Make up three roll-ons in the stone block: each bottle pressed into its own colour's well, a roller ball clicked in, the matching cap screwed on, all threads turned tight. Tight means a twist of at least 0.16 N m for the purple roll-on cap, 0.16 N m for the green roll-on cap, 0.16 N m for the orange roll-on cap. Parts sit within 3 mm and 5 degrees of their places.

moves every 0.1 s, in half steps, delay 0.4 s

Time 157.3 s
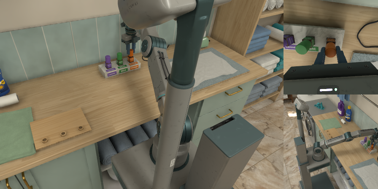C540 R492672552500600499588500548030e520618469

R502500506502622499500
R502500506502620499500
R501500504502620499500
R501500504502620499500
R501498504502622499500
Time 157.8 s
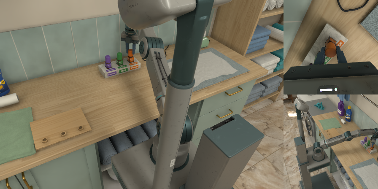C540 R492672552499600499586500449030e518617468

R503498503502622499500e499498503
R503498503502622499500
R503498503502620499500
R503498501500620500500
R503498501500612500500
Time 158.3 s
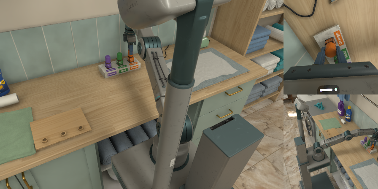C540 R492672552499600499499499400030e517617468

R503498501502574499500
R503498501500532500500
hold
hold
hold
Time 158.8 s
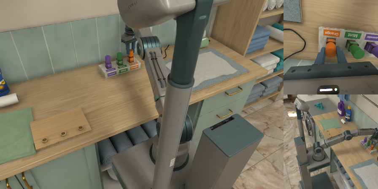C540 R492672552499600500415499447030e515617468

R502498499502500499511
hold
hold
hold
R498500501500474500500
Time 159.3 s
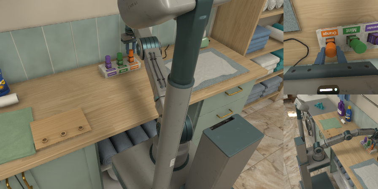C540 R492672552499600500412500453035e515617467

R498500501500430500500
R501500502499394498500
R500500500499380498500
R500500500500380500500
R502500499500380500500
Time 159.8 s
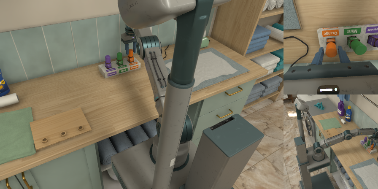C540 R492672552500600500418500443041e516616467

R502500499500380500500
R500500500499380498500
R500500500499380498500
R500500500499380498500
R500500500498380501500
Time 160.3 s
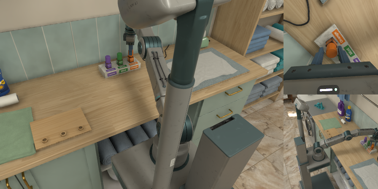C540 R492672552500600500516500401041e518616468

R500500500498380501500
R502502499500378500500
R500500500500378500500
R499498498500380500500
R500500500500380500500
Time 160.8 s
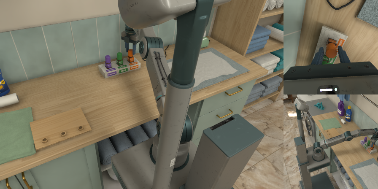C540 R492672553500600500593500464041e519618469

R500500500500380500500
R502498499502380499500
R500500500502380499500
R500500500500380500500e512506504
R500500500499380498500
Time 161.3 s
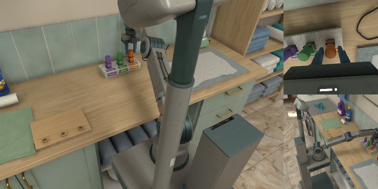C540 R492672552499600500578501562041e520618469

R500502500499380498500
R499500498500380500500
R502500499500380500500
R503500501500380500500
R500500500500378500500
